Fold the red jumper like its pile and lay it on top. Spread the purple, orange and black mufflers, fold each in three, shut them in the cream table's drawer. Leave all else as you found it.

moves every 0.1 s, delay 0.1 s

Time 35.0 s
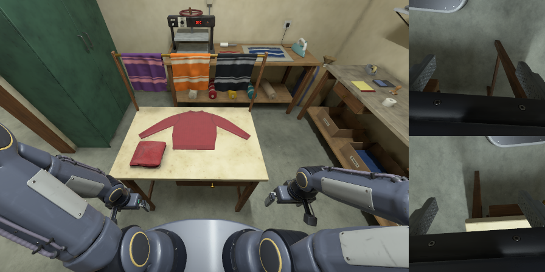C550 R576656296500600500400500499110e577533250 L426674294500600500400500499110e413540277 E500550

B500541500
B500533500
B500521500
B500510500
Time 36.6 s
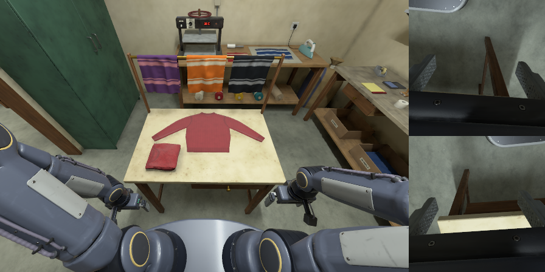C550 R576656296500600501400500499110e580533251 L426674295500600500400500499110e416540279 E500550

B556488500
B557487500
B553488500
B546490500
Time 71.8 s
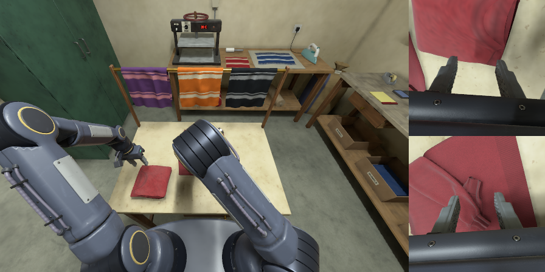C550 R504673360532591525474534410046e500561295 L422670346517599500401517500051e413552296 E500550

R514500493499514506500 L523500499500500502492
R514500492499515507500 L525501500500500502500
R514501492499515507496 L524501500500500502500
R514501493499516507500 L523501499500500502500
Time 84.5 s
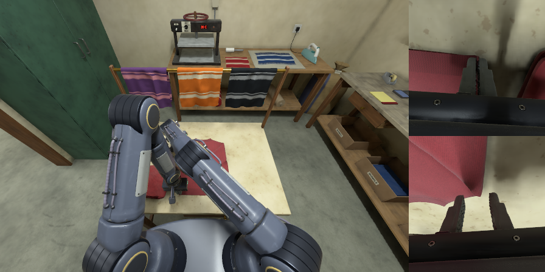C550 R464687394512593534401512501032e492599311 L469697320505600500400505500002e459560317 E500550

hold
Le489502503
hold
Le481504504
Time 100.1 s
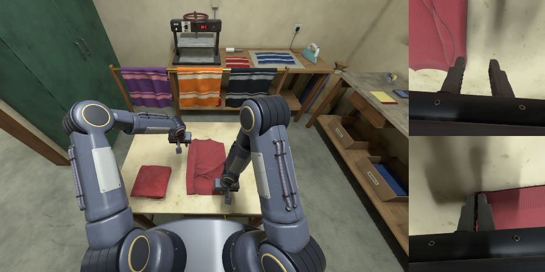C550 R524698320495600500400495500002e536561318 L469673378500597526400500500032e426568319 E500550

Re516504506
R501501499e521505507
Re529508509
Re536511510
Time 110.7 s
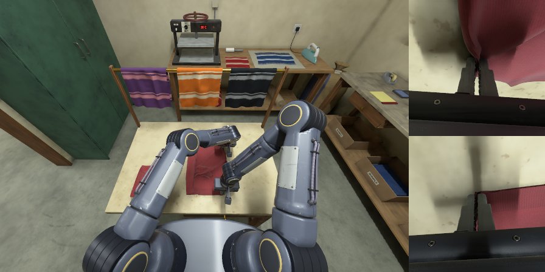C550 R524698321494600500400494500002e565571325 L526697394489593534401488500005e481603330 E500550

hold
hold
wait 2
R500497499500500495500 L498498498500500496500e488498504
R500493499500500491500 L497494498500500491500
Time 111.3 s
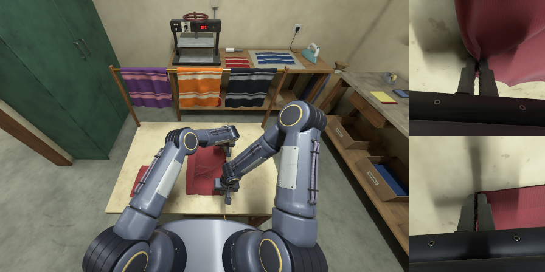C550 R524698320495600500400495500002e564571325 L526697394489593534401488500005e478602331 E500550

R498491499500500489500 L496491499500500489500
R497490499500500489500 L496488499500500488500
R495490499500500490500 L495487499500500488500
R494489499500500490500 L493487499500500489500
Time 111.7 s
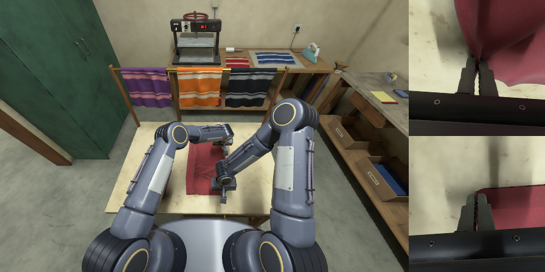C550 R523694320510599500401510500002e556568324 L524693394504594535400505500005e468596332 E500550

R493489499500500489500 L491488499499500489500
R491490499500500489500 L489489499499500489500
R490492499499500490500 L488489500500500489500
R489493499500500490500 L487491500500500488500
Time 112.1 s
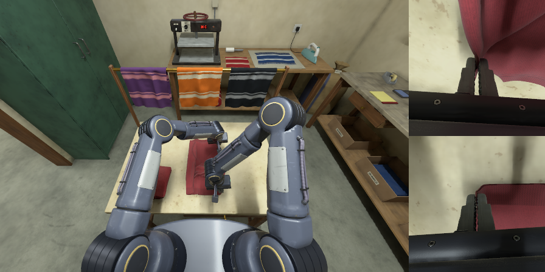C550 R520689320525597500403525500002e547567324 L521688394519592534402521500005e455591333 E500550

R488495499500500489500 L486493500500500488500
R488496499500500489500 L485495500500500489500
R488498499500500490500 L486498499500500489500
R489501500500500490500 L487501499500500489500
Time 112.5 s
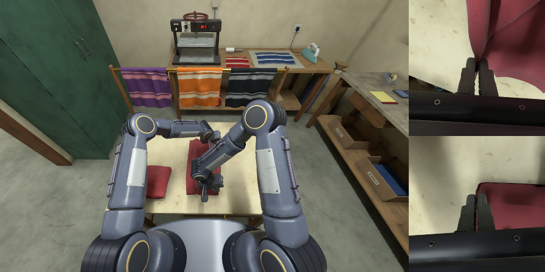C550 R515687320540592500408540500002e536570324 L515685394534587535407537500005e442592333 E500550

R490503500500500490500 L488503499500501489500
R491505499500500490500 L489505499500501488500
R493506499500500490500 L491507499499500488500
R495507500500500489500 L493507500500500489500
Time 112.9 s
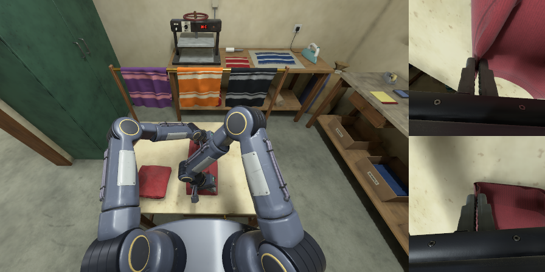C550 R511689320553585500415553500002e524577324 L510687394549580534414552500005e428600332 E500550

R496507500500500489500 L496508499500500489500
R497507499500500490500e480521501 L497508499500500489500
R499507499500500490500 L498508499500500489500
R500507499500500491500 L499507499500500490500
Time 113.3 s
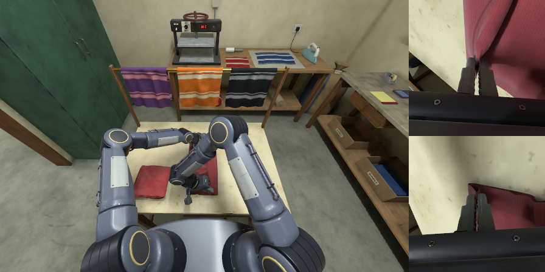C550 R510693320566575499425566500002e515585324 L508691394561571534424565500005e418614329 E500550

R500504499501499494500 L500505499500500493500
hold
R501500499500500500500
hold
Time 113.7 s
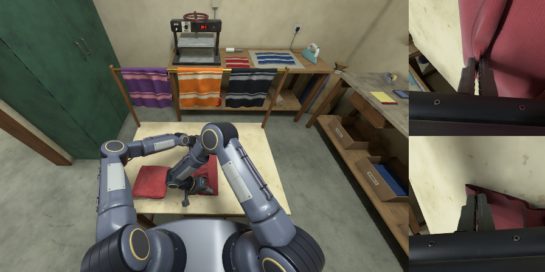C550 R509694320571570501430571500002e512588323 L508693394567566534430571500005e415621327 E500550

L501499499
R500499499
L502499499
L502498499
hold
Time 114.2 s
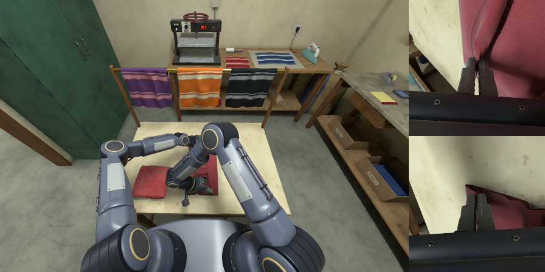C550 R509694320571571500429571500002e512588323 L508693394567566534430571500005e415621328 E500550

L501499499
hold
hold
R502498499500500500510 L502498499500500500507
R504497499500500500521 L504496498500500500519
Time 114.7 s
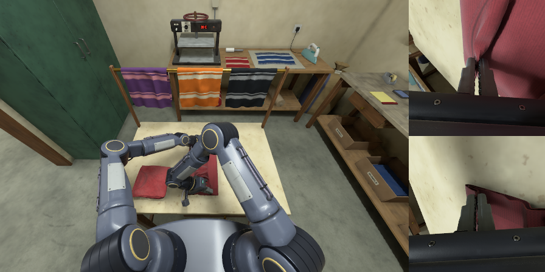C550 R509694320571571500429571500002e512588323 L508692394567566534430571500005e415621328 E500550

R506495499 L506494498
R506494499 L505493499
R500494499 L500494499
R492496499 L493496499e492503496
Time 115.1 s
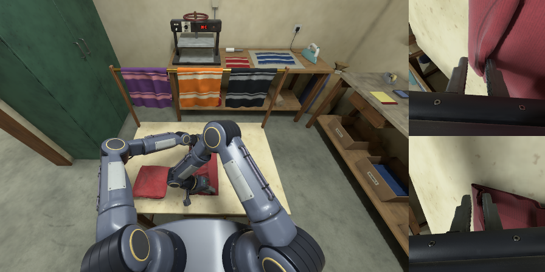C550 R511692320571571500429571500023e513586323 L509690394567566534429571500024e416618328 E500550

R486496500 L487496499e488505494
R485495500 L485495499e489503495
R487491499 L486491500e488499494
R489487499 L489487499
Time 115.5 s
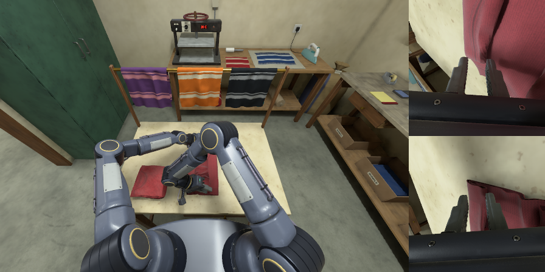C550 R505689320571571500429571500023e511586322 L503687394567566534430571500024e411618326 E500550

R492479500 L492479499
R495476499 L495476499
R499484499 L498483499
R500494499
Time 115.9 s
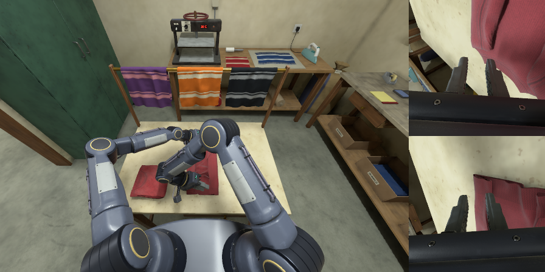C550 R502681320571571500429571500023e512580320 L500679394567566534429571500024e408612324 E500550

R501499499
hold
L501499499
hold
R502500499
L501499499
hold
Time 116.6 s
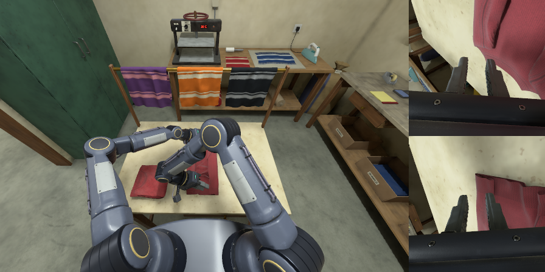C550 R502681320571571500429571500023e512580320 L501679394567566534430571500024e408612324 E500550

hold
R505497501499498503500 L497497499501503502500
R509494503498495506503 L492495499501506504500
R513491506498493510500 L487494499502509507500
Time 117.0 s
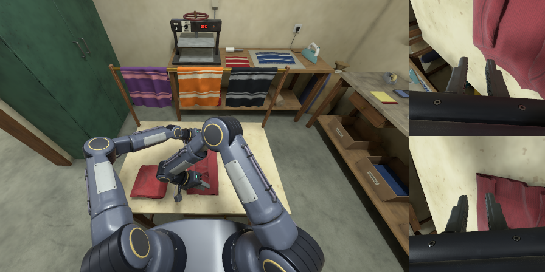C550 R504680321568573501427568497023e515577320 L499678394566568532428569504024e407612324 E500550

R515490508497491512500 L485493499502512508503
R515490510496490513500e541479506 L485492499502513508500
R515490511496490513500 L484494500502513508500e500501500
R514491513496491513500 L484494500502513509500e502501501
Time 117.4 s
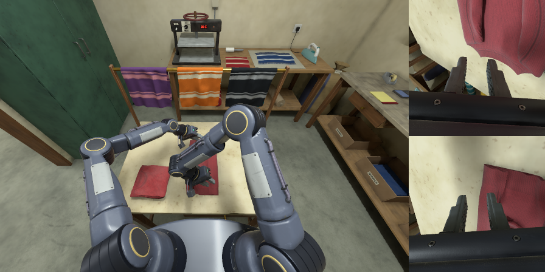C550 R510677326553585505417553482026e532569322 L492676394563575522422560520027e406612323 E500550

R514492513496491513500 L485495499502512509500e504498502
R513491514497490513500 L486494500502513508500
R512492514497490513503 L486495500502513508500
R511493516496490513500 L486495500502513509503
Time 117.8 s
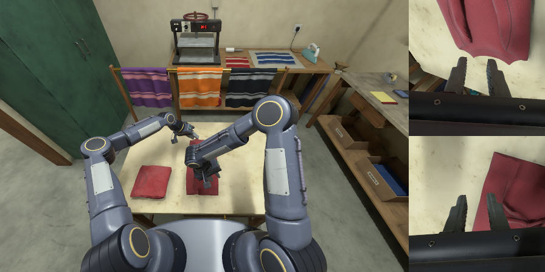C550 R515673332535594506412535467026e549563321 L485674394557581513421549536027e407611324 E500550

R510495516496490513504 L487496500502512509500
R508495516496491513500 L488497500502512508500
R508496517496491513500 L488497500503513508500
R507497517496490513500 L489497500503513509500
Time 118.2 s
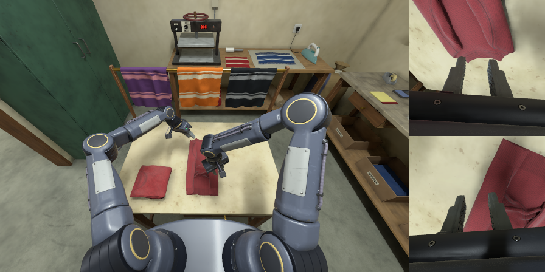C550 R518671339515599504413515453030e565562319 L479673395548587506424538552030e410608325 E500550

R505497518497490512500 L490498501502513509500
R504498519498489510500 L491499501502513508500
R504499520500487508500 L492499500502513508503
R505500522502485506500 L493499501504513507500
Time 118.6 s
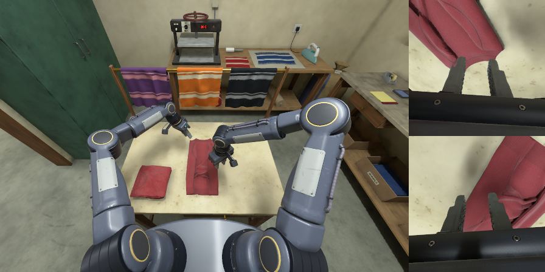C550 R520671348500600501421501439030e577566318 L475673395537593501432527568030e415605327 E500550

R504500523503484504500e513514504 L495499501505513505500
R503501524503484503500e511516506 L495500501505513504500
R504501526504484502500e509516506 L495501502506514503500
R504502528504484503500 L495501502506514503500
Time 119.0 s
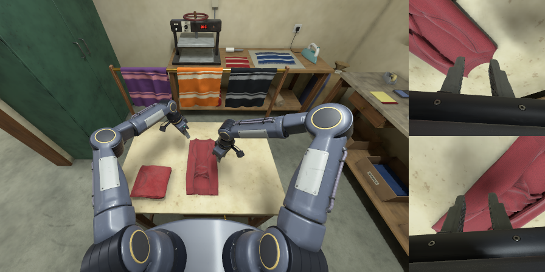C550 R521671359494600505438500422030e581571320 L473673396532595501445517582033e416605328 E500550

R504502530504484503500 L496501502506514502500
R503503530504484503500 L497501502506514502500
R503503531504484503500 L496502502506514503500e501506501
R502504532504484503500 L496503502506514503500
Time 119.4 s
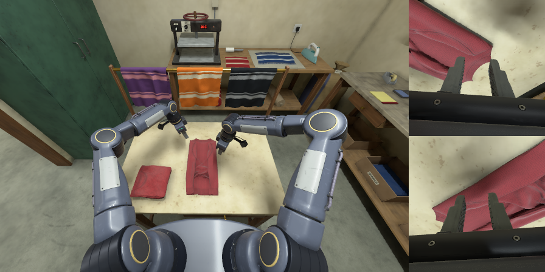C550 R523672372488599508458502409030e584579323 L471674398528596503463508593033e416605328 E500550

R502505533503484503500 L497503502506514502500
R502505534503484503500 L497503503506514502500
R502506536504484503500 L497504503506514503500
R501507537504484503500 L498504503506514503500
